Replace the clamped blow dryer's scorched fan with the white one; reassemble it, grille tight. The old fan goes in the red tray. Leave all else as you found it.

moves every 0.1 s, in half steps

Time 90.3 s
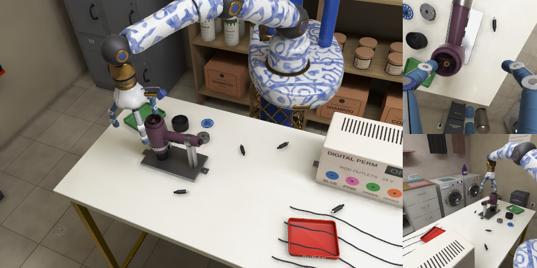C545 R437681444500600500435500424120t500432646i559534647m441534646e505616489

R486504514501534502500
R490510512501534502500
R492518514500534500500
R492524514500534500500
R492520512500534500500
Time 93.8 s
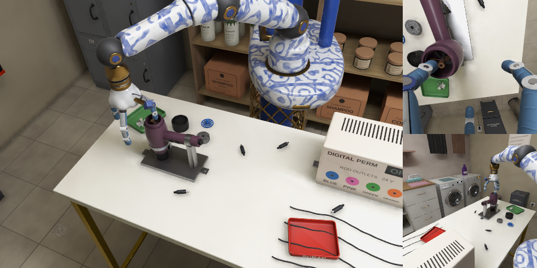C545 R431686450500600500409500459120t500432647i559534647m441534646e502619490

R484500497
R486500490
R489502487
R496500484
R502500482t500506501
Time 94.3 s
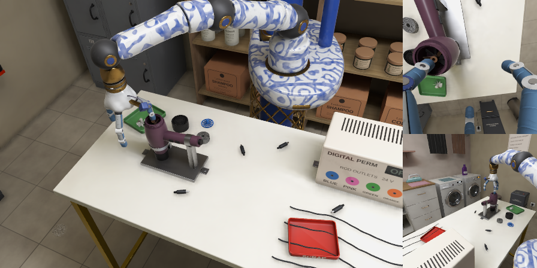C545 R429686448500600501409500458124t500426646i559534647m441534646e499625489

R508500482t500508501
R513500484t500510501
R517502487t500511502
R515502490t500511502
R513502495t500510502
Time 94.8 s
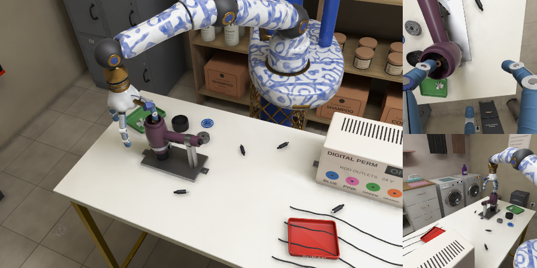C545 R432685447500600501410501457121t500431646i559534647m441534646e501622489

R509506501t500509502
R503504507
R497502510
R490502508
R488502507
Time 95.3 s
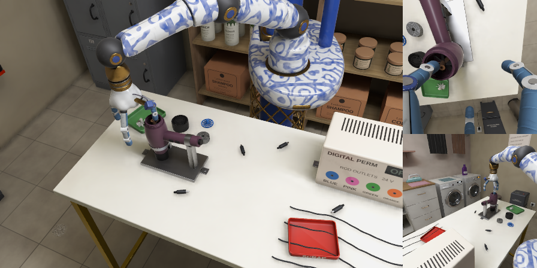C545 R432685449500600501409501459118t500434647i559534647m441534646e502620490

R486502503t500503500
R486502497
R486502492
R488502492
R492504490
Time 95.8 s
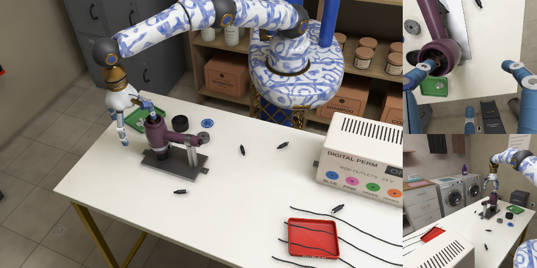C545 R430685448500600501409501459122t500429646i559534647m441534646e499624489

R497504486t500509501
R501504487t500508501
R507506491t500506501
R509506495
R511504496t500504501
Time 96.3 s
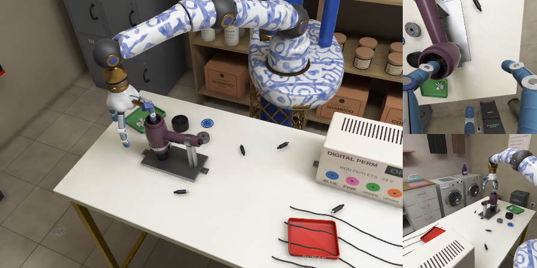C545 R432685447501600501409501459117t500436647i559534647m441534646e500624489

R515500494
R519496493t500501501
R511486496t500499501
R503478501t500497500
R490480519t500496499
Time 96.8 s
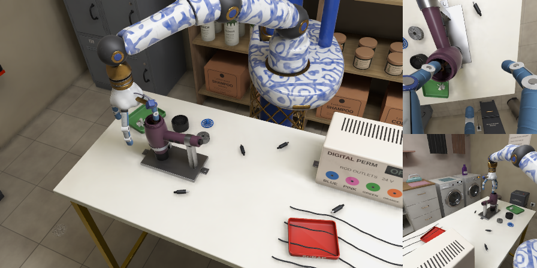C545 R434682446500600500409500459117t500436648i559534647m441534646e503619489

R485488533t500496499
R489494528
hold
Rt500499500
hold
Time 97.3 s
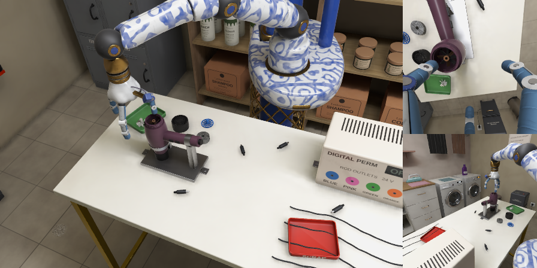C545 R432681451500600500409500459120t500432647i559534647m441534646e503617491

R501500502500502500500
R503504501500510500500
R503506503500518500500
R499514509500522500500
R496520512500522500500
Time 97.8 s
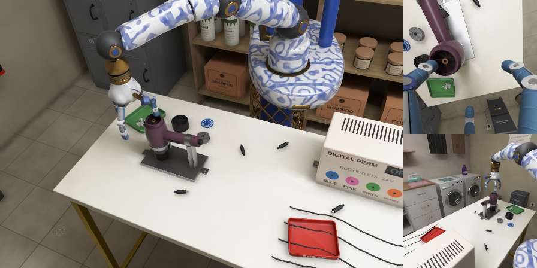C545 R432682451500600500405500470120t500432647i559534647m441534646e503616491

R497522514500522500500
R499518513500522500500
R502514512500522500500
R503508507501522502500
R504504500501522502500
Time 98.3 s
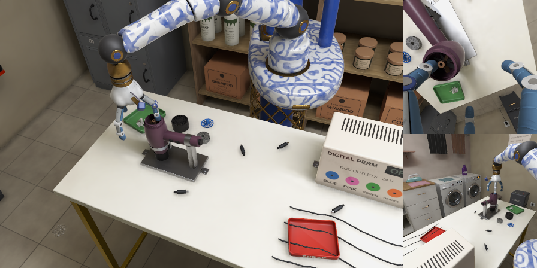C545 R432687454499600500400499492120t500432647i559534647m441534646e504615491

R503502497500522500500
R497498497500514500500
R492498496
R491496499
R492494501
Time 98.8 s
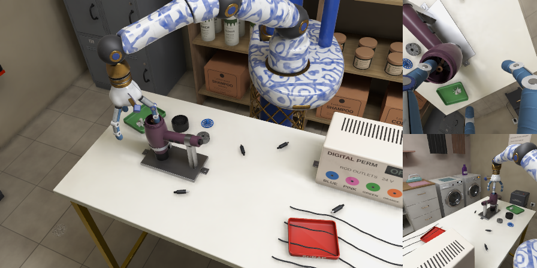C545 R431686454500600500400500500121t500430647i559534647m441534646e503617490

R493494503t500502500
R493494503
R493492503t500503500
R494492502t500504500
R496494501t500505501
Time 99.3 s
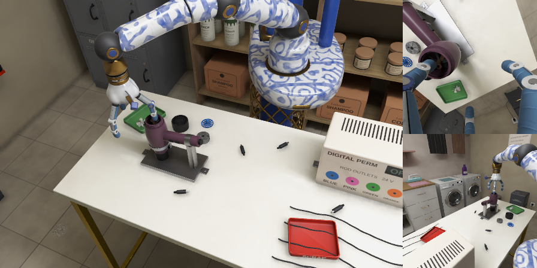C545 R430685454499600500400499500121t500430646i559534647m441534646e502618491

R496496501t500505501
Rt500505501
R500498500
R507498497
R515498494t500501500
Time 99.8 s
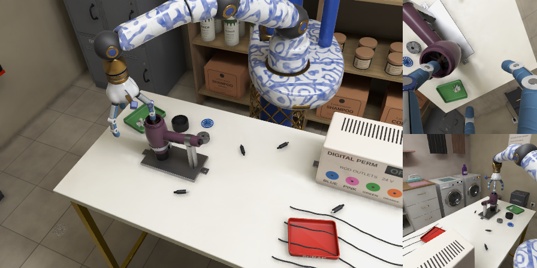C545 R430684454500600500400500500118t500435647i559534647m441534646e502618491

R517498494t500499500
R511494496t500497500
R506486498
R503480501t500498500
R499484513
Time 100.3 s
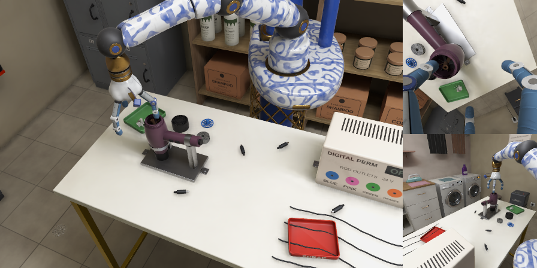C545 R433681454499600500400499500119t500433647i559534647m441534646e505615491

R496494523
R496498518
hold
hold
hold
R494506502
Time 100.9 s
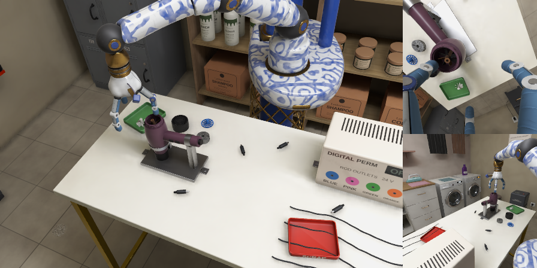C545 R432681457499600500400499500119t500433647i559534647m441534646e505613492

R491512503
R493518503
R496522501
R500520500
R498514501
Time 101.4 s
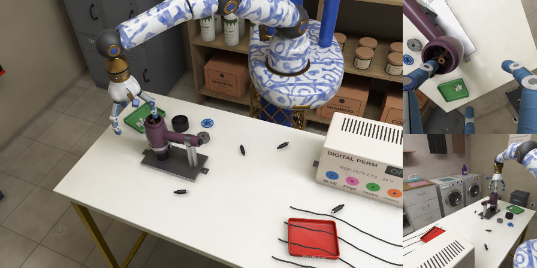C545 R430685457500600500400500500119t500433647i559534647m441534646e503615492

R491508503
R481504505
R476504494
R479502482
R488502474
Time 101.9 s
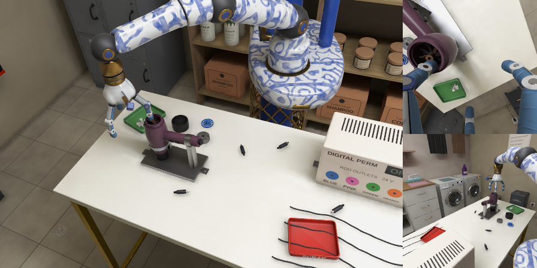C545 R426687456500600500400500500120t500431647i559534647m441534646e499622492

R500500472t500501500
R512500474
R520500480
R526500490t500501500
R529498498
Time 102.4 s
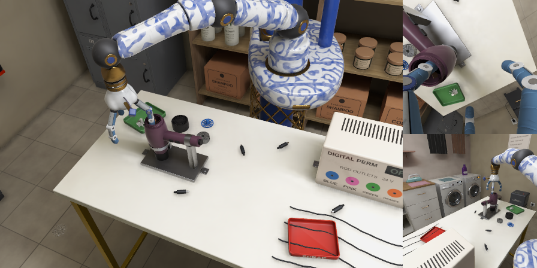C545 R429687451499600500400499500119t500433647i559534647m441534646e501621489

R522498507
R512500510t500498499
R503500507t500496499
hold
R499496503t500496500
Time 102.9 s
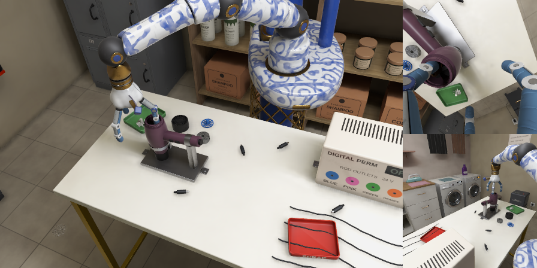C545 R432687452499600500400499500119t500433646i559534647m441534646e504617490

R497494503
R497494503
R497494503
R497494503
R495494504
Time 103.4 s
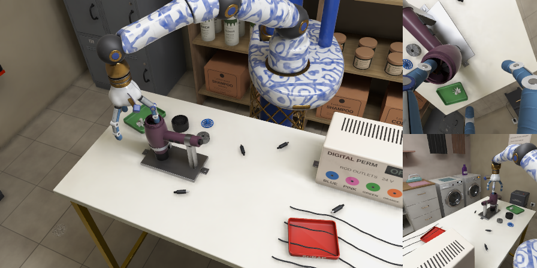C545 R431686453499600500400499500121t500430646i559534647m441534646e503617490

R496494506t500501500
hold
R504496499t500502500
R508498493
R511502496
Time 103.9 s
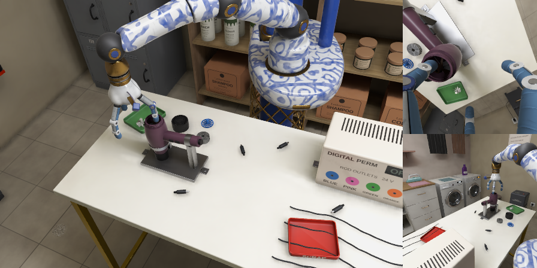C545 R432685453499600500400499500120t500431646i559534647m441534646e503617490

R511506502
R508506510
R503506514
R499504520
R494502524
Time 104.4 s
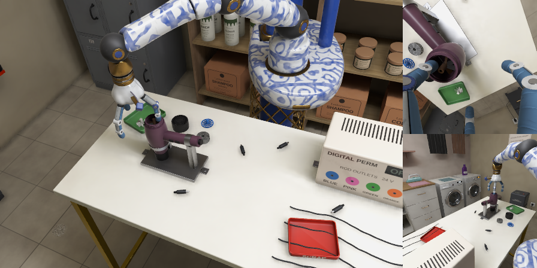C545 R433686455499600500400499500120t500432646i559534647m441534646e505614491

R484504521
R476504515t500498500
R470502507
R474500493
R480500480
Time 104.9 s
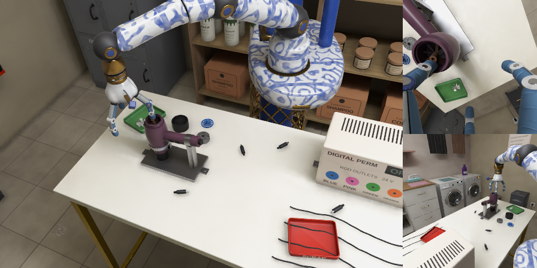C545 R427687458500600500400500501121t500430646i559534647m441534646e500619492

R487502475
R498502473
R509500473t500502500
R515498482
R514500493
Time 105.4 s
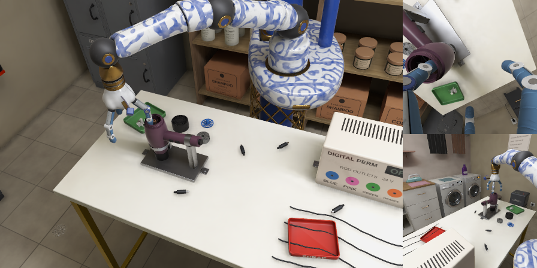C545 R427687451499600501400499500119t500432647i559534647m441534646e499624490

hold
R504498500
R501498504t500499500
R502496506
R502494506
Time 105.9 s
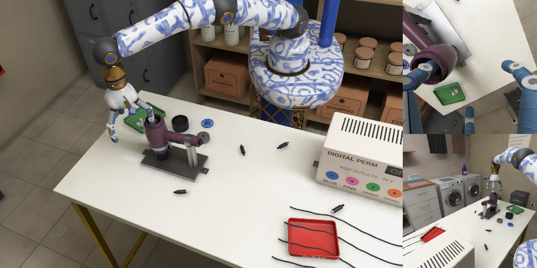C545 R429687452499600500400499500119t500433647i559534647m441534646e500621490

R502492506t500499500
R502494506
R502494506t500499500
R501494504t500499500
hold
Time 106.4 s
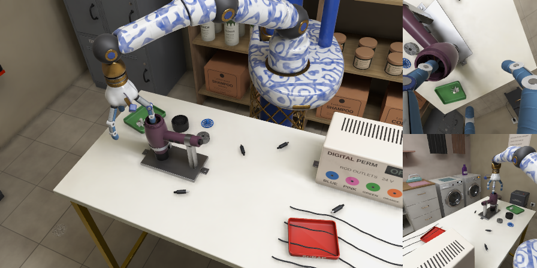C545 R429685453499600500400499500120t500432647i559534647m441534646e501620490

R499496498
R497496493t500499500
R497488491
R500480496
R513480519
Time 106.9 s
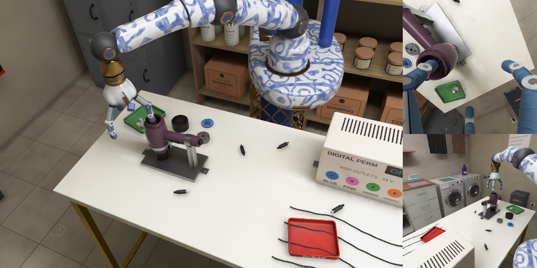C545 R429682452499600500400499500120t500431647i559534647m441534646e500621490

R524486536t500501500
R519492529
R509498512
hold
hold
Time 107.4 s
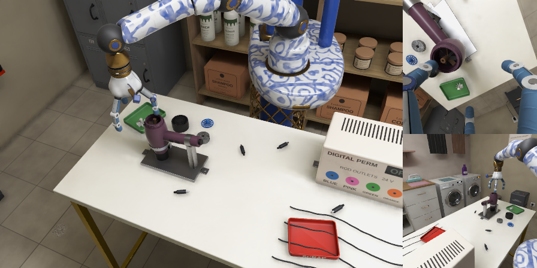C545 R432681457499600500400499500120t500432647i559534647m441534646e505613493

R481504484
R465510470
R472522476
R491524493
R502518499
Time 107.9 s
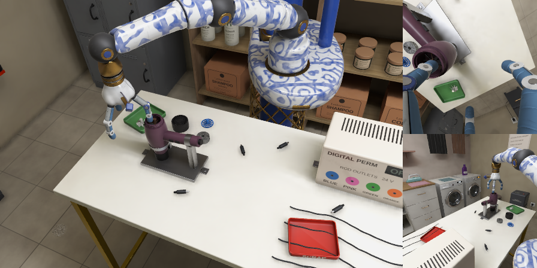C545 R427684453500600501400500500120t500432647i559534647m441534646e499623490

R502514499
R507506497
R516498496
R519496499
R516500503
